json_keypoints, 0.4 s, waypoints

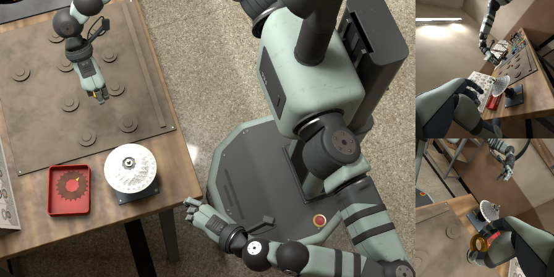R 520 -154 1005, 0 0 -100, -10 100 0, 34, tips 13 15 104, 20 61 105, 5 62 105, -9 37 47. L 388 231 1030, 27 -39 -88, -50 72 -48, 38, tips 13 -5 96, 13 -75 97, 5 -36 62, -8 -34 56. Base. Camera 506 592 2453, -13 -35 -93, -95 31 1
{"right": {"points": [520.8, -153.4, 1125.2, 522.9, -180.4, 1005.2, 517.7, -126.8, 1005.2], "thumb": [13.2, 15.2, 104.4], "index": [19.6, 61.3, 105.5], "middle": [5.5, 62.0, 105.4], "ring": [-8.8, 36.6, 47.0]}, "left": {"points": [356.4, 278.5, 1135.7, 373.9, 252.3, 1016.3, 403.0, 210.3, 1043.9], "thumb": [12.8, -4.8, 96.1], "index": [12.8, -74.6, 96.7], "middle": [5.3, -36.3, 62.3], "ring": [-8.4, -33.7, 55.5]}, "base": [0.0, 0.0, 0.000]}

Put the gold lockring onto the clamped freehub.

{"right": {"points": [512.3, -52.9, 1153.6, 521.8, -69.4, 1033.5, 501.7, -35.9, 1033.7], "thumb": [14.2, 30.2, 101.5], "index": [18.8, 54.4, 104.3], "middle": [5.4, 54.2, 103.4], "ring": [-9.1, 35.8, 46.7]}, "left": {"points": [356.4, 279.3, 1135.5, 373.9, 253.0, 1016.2, 402.9, 211.2, 1043.7], "thumb": [12.8, -4.8, 95.2], "index": [12.8, -74.5, 96.8], "middle": [5.3, -36.4, 61.9], "ring": [-8.4, -33.7, 55.6]}, "base": [0.1, 0.0, 0.000]}
